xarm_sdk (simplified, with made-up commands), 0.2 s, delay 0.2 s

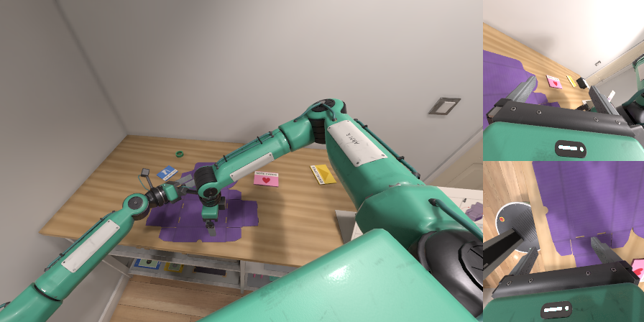R 478 -72 120, 0 0 -100, 92 -39 0, 110. L 615 -43 208, 33 -94 -12, -73 -33 60, 110. Base. Head -23 45. Camera 131 -32 749, 65 -28 -71, -39 -92 0
right.set_servo_cartesian([478.4, -71.6, 120.0, -179.8, -0.1, 67.1])
right.set_gripper_position(850)
left.set_servo_cartesian([614.7, -43.3, 208.5, 101.2, -52.2, 10.7])
left.set_gripper_position(850)
base.move(0.0, 0.0, 0.0)
head.move(-22.9, 44.7)

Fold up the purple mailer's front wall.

right.set_servo_cartesian([478.3, -71.5, 120.0, -179.8, -0.1, 67.1])
left.set_servo_cartesian([611.1, -60.1, 189.6, 121.9, -51.3, -17.7])
head.move(-22.8, 44.7)
